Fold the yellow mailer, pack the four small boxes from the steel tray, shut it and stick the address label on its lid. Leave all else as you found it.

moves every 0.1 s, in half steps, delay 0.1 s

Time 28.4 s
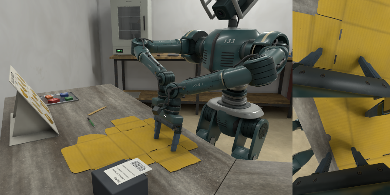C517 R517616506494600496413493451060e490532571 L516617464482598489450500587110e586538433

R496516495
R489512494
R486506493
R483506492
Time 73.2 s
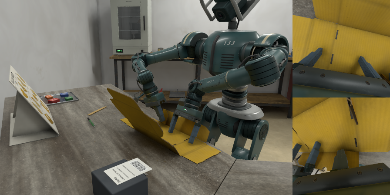C517 R517612512536592482450535579000e489554596 L533617477466590475441500581110e587537432

hold
R492500502
R458496515494502507500
R427492532487502515500
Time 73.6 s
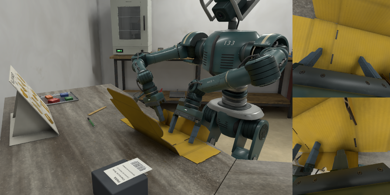C517 R515612512535592481449536579000e489554596 L533617477466590475441500581110e587537432

R439492559491500519500
R467488577499498518500
R481458555
R483428521502500504510 L499514503505500496500
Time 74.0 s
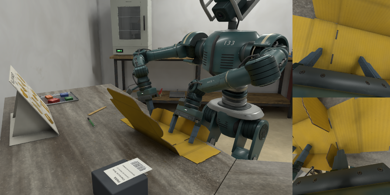C517 R505609526523594477445532577000e491551611 L533617477466590475441500581110e587537432

R489432494503500507500e491464491 L495478498510500489500e503474497
R491452480506500513520 L490436493514500483500e513446494
R496478469508500518500 L489408490514500483500
R498492459510502522518 L493410485517500483484
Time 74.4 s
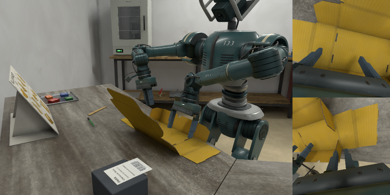C517 R502596524516596479443526578023e490544612 L532608476474595481441500581110e589532431

R498500457510502522500 L505448464521502493500
R498500457511500524520 L519480445526504503474
R499500456511500524500 L529498438528504509500
R501500455508502523520 L528498436527504510476
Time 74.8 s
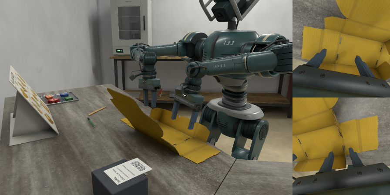C517 R502595514499599487440510580050e487541597 L534598468477597498443488581082e602527425

R507510457506502517500 L526498437526504508500
R513522457504500509519 L526498437526504508478e595512487
R521530455502500504500e508514446 L527498439526504508500
R523534459e509512452 L527494439526504508479e573520497
